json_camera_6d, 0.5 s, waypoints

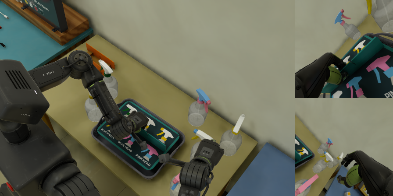R 191 196 1062, 19 41 89, 43 -85 31, 36, tips 15 21 124, 24 73 126, 6 73 125, -10 40 66, -21 39 60. L -37 134 1395, -10 40 91, -66 66 -36, 0, tips 16 -39 123, 24 -51 125, 7 -51 125, -10 -43 56, -22 -41 51. Base. Camera 1313, 2 -60 -80
{"right": {"position": [0.191, 0.196, 1.062], "rotation": [-0.886, -0.322, 0.335, 0.425, -0.852, 0.306], "gripper": 0.036, "thumb": [0.015, 0.021, 0.124], "index": [0.024, 0.073, 0.126], "middle": [0.006, 0.073, 0.125], "ring": [-0.010, 0.040, 0.066], "little": [-0.021, 0.039, 0.060]}, "left": {"position": [-0.037, 0.134, 1.395], "rotation": [0.742, 0.642, -0.194, -0.662, 0.656, -0.361], "gripper": 0.000, "thumb": [0.016, -0.039, 0.123], "index": [0.024, -0.051, 0.125], "middle": [0.007, -0.051, 0.125], "ring": [-0.010, -0.043, 0.056], "little": [-0.022, -0.041, 0.051]}, "base": [0.000, 0.000, 0.000]}

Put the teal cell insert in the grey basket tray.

{"right": {"position": [0.191, 0.195, 1.062], "rotation": [-0.886, -0.322, 0.335, 0.425, -0.852, 0.305], "gripper": 0.036, "thumb": [0.015, 0.021, 0.124], "index": [0.024, 0.073, 0.125], "middle": [0.006, 0.073, 0.125], "ring": [-0.010, 0.040, 0.066], "little": [-0.021, 0.039, 0.060]}, "left": {"position": [-0.038, 0.176, 1.448], "rotation": [0.740, 0.643, -0.198, -0.665, 0.656, -0.357], "gripper": 0.000, "thumb": [0.021, -0.078, 0.100], "index": [0.018, -0.033, 0.114], "middle": [0.004, -0.031, 0.112], "ring": [-0.010, -0.042, 0.056], "little": [-0.021, -0.041, 0.051]}, "base": [0.000, 0.000, 0.000]}
